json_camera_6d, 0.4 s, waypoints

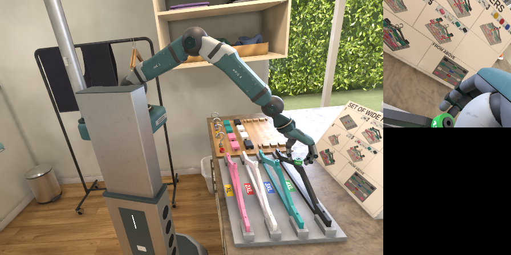R 405 120 804, 5 92 40, 94 10 -33, 38, tips 15 20 124, 21 72 125, 4 73 126. Base. Camera 603, -10 -91 -39
{"arm": {"position": [0.405, 0.120, 0.804], "rotation": [0.338, -0.390, 0.857, 0.940, 0.096, -0.328], "gripper": 0.038, "thumb": [0.015, 0.020, 0.124], "index": [0.021, 0.072, 0.125], "middle": [0.004, 0.073, 0.126]}, "base": [0.000, 0.000, 0.000]}

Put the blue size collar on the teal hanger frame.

{"arm": {"position": [0.404, 0.108, 0.799], "rotation": [0.338, -0.390, 0.857, 0.939, 0.083, -0.333], "gripper": 0.039, "thumb": [0.015, 0.020, 0.124], "index": [0.021, 0.074, 0.125], "middle": [0.004, 0.074, 0.126]}, "base": [0.000, 0.000, 0.001]}
